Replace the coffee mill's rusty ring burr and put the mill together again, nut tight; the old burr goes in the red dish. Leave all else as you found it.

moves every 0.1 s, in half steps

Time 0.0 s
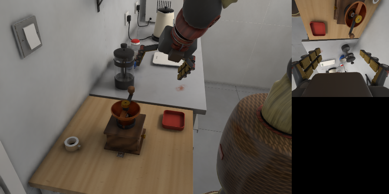C535 R517583411476582552404474496132e612457385

R502498502500500500460
R498498498491520509460
R489500493475552525460
R483502492468574533500
R481502490466580530500
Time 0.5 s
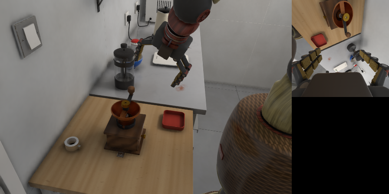C535 R515583409480586547414462533131e609457385

R481500490469582527500
R483500490471584525460
R483502490473586521460
R483502490478588520460
R481502490482590516460
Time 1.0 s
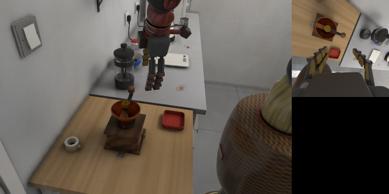C535 R508585406495594534486466593087e599459386

R483502490484590514460
R485502490486590515460
R485502490488590519467
R485504490492590521500
R485504492494590521500
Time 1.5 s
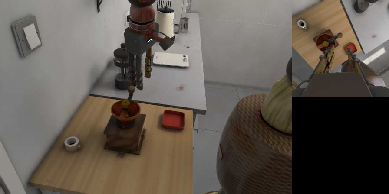C535 R503586402503597523567481572041e590462387

R483504492494590521500
R483504490492590521500
R483504490492590519500
R483504492492592517500
R485506492492592515500
